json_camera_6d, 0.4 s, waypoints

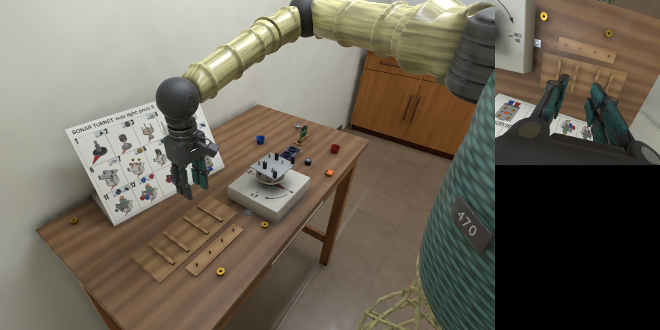R -140 50 725, 1 81 59, -66 45 -60, 40. Base. Camera 648, 0 -81 -59
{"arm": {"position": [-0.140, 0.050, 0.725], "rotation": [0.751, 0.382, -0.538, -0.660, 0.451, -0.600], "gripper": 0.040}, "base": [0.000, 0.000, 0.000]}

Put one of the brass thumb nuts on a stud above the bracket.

{"arm": {"position": [-0.248, 0.082, 0.696], "rotation": [0.004, 0.590, -0.808, -1.000, 0.005, -0.001], "gripper": 0.037}, "base": [0.000, 0.000, 0.000]}
